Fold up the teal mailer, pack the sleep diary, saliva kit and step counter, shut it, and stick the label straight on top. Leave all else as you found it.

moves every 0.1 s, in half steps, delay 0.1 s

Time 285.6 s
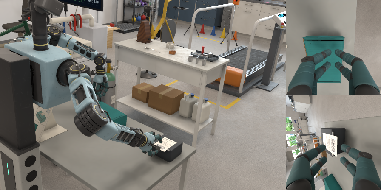C524 R530709576551557564464582455035t518474631i519526631m481525631r481475632e464632492 L449698694500600500570500571005t519510632i519489631m481487631r481511631e378614695

R500506502 Lt500499500i500501500m500503500r500499500
R506516505498502500500e539490513 Lm500502500
R511522513e587462531
R512524525500500498500e606456543 Lt500501500
R511526533e609464557
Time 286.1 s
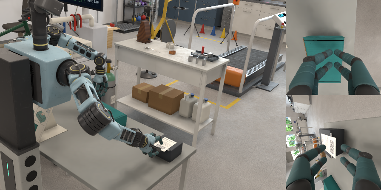C524 R532712577552559563464581454035t518474631i519526631m481525631r481475632e475628496 L449698694500600500570500571003t519509631i519490631m481490631r481509631e378614695

R513522535504498500500e587478553
R514516529e568484547
R516506525
R514502521
R509500513
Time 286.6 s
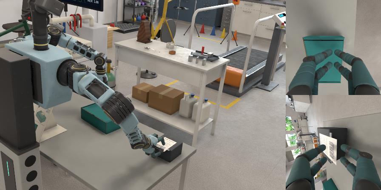C524 R536716584551557564464582455035t518474631i519526631m481525631r481475632e489625505 L449698694500600500570500571003t519510631i519490631m481490631r481509631e378614695

R505498508
hold
hold
hold
R496498498t500505500i500495500m500495500r500506500
R496496498e504492502
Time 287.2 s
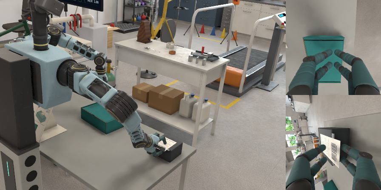C524 R537716585551557564464582455034t518475631i519525631m481525631r481476632e490625506 L449698694500600500570500571003t519510631i519490631m481490631r481509631e378614695

R496496496t500505500i500495500m500495500r500506500
R496494498t500505500i500495500m500495500r500506500
R496494498t500505500i500495500m500495500r500506500
R496494496t500505500i500495500m500495500r500506500e504492502
Rt500505500i500495500m500495500r500506500
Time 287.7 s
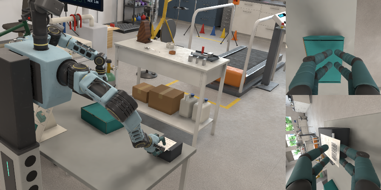C524 R536715585551557564464582455018t518483631i519518631m481517631r481485632e490623506 L449698694500600500570500571003t519510631i519490631m481490631r481509631e378614695

R496496496t500505500i500495500m500495500r500506500
Rt500505500i500495500m500495500r500506500
Rt500505500i500495500m500495500r500506500
Rt500505500i500495500m500495500r500506500
Rt500505500i500495500m500495500
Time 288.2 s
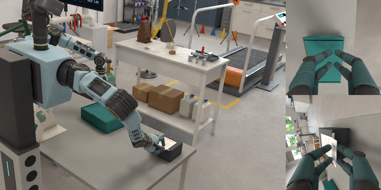C524 R536715584551557564464582455004t518491631i519511631m481511631r481493632e490623506 L449698694500600500570500571003t519510631i519490631m481490631r481509631e378614695

Rt500505500i500495500m500495500
Rt500504500i500495500m500499500
Rt500502499i500496498m500496498r500506497
Rt500507496i500489494m500488494r500514493
Rt500511494i500482490m500481490r500520489
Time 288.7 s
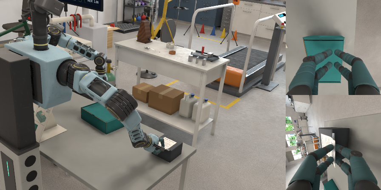C524 R536715584551557564464582455000t518494631i519508631m481508631r481495632e490623506 L449698694500600500570500571003t519510631i519490631m481490631r481509631e378614695

Rt500512494i500482490m500481490r500521489
Rt500511494
R496498500r500520489
R496488500
R498478500
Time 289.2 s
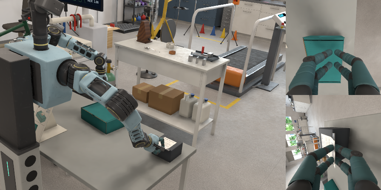C524 R536715585551557564464582455000t518495630i519507631m481507631r481496631e489623506 L449698694500600500570500571003t519510631i519490631m481490631r481509631e378614695

R498464502e489484487
R500454504
R502444506
R505438510
R507432509
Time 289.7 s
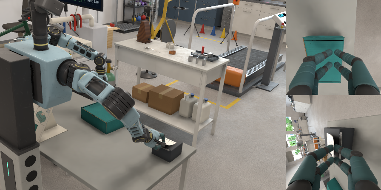C524 R537707585551558564464582455000t518495630i519506630m481507631r481496631e486618502 L449698694500600500570500571003t519510631i519490631m481490631r481509631e378614695

R503430516
R490430547500502500500
R471436583
R451448610498504502500
R439460617498504502500
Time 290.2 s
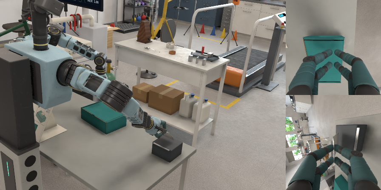C524 R534691597552558563463582455000t518495630i519506630m481507631r481496631e488612505 L449698694500600500570500571003t519510631i519490631m481490631r481509631e378614695

R427474612496504502500
R419486607498504502500
R424494603496504502500
R432496600496506504500
R423498593496506504500
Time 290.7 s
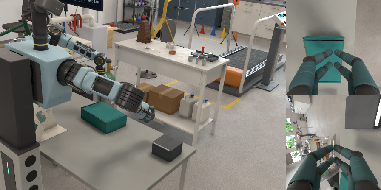C524 R520688619552560560460580454000t518495630i519506630m481507631r481496631e500624519 L449698694500600500570500571003t519510631i519490631m481490631r481509631e378614695

R405498584e540574601
R388498578
R382496576500502500500
R382496576498504500500
R384494578
